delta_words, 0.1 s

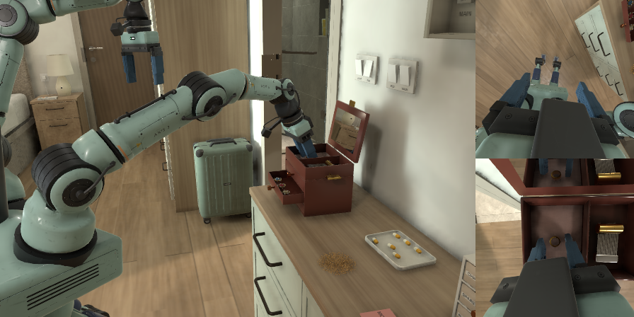R 203 383 1090, 40 91 14, 32 0 -95, 41. L -260 129 1039, 0 100 0, 85 0 -53, 94. Camera 519, -1 34 94, 100 4 0

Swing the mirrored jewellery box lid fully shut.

R left 3 up 30 near 2 tipaway 0 L right 0
